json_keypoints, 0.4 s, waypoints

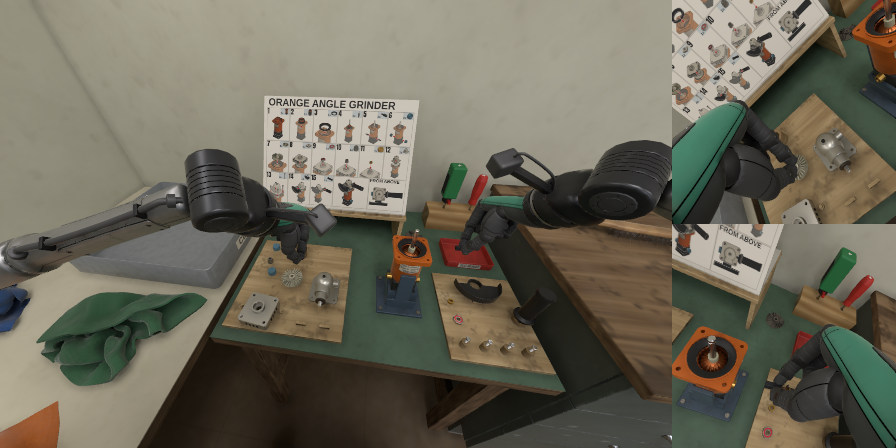R 456 -246 211, -2 27 -96, 97 -23 -9, 0, tips 15 39 124, 17 55 126, 6 45 63, -10 43 56, -22 41 51. L 440 69 203, 0 -1 -100, -95 31 -1, 0, tips 14 -38 123, 19 -49 125, 7 -44 68, -10 -41 61, -22 -40 55. Base. Head 0 31. Camera 154 0 516, 77 0 -64, 0 -100 0
{"right": {"points": [459.0, -278.4, 326.3, 446.5, -243.8, 211.7, 465.9, -248.3, 209.9], "thumb": [15.0, 38.9, 124.2], "index": [16.7, 54.7, 125.7], "middle": [6.3, 45.0, 63.1], "ring": [-10.0, 43.2, 55.8], "little": [-21.6, 41.4, 50.9]}, "left": {"points": [439.6, 69.4, 323.1, 430.5, 71.8, 203.0, 449.6, 65.7, 203.1], "thumb": [14.3, -38.4, 123.4], "index": [18.5, -49.4, 125.1], "middle": [6.6, -44.2, 67.8], "ring": [-9.8, -41.0, 60.6], "little": [-21.6, -40.4, 55.3]}, "base": [0.0, 0.0, 0.000], "head": [0.000, 0.549]}

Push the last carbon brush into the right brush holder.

{"right": {"points": [461.5, -276.1, 227.2, 465.5, -237.6, 113.2, 484.9, -242.5, 114.0], "thumb": [17.4, 50.9, 120.2], "index": [18.4, 43.2, 121.4], "middle": [6.3, 44.5, 63.0], "ring": [-10.3, 42.6, 56.0], "little": [-21.1, 41.1, 51.5]}, "left": {"points": [440.2, 69.6, 322.8, 430.9, 72.0, 202.8, 449.9, 65.9, 202.9], "thumb": [14.5, -42.9, 122.3], "index": [18.4, -51.3, 125.0], "middle": [6.7, -44.2, 67.9], "ring": [-9.9, -41.0, 60.5], "little": [-21.2, -40.5, 54.9]}, "base": [0.0, 0.2, 0.000]}
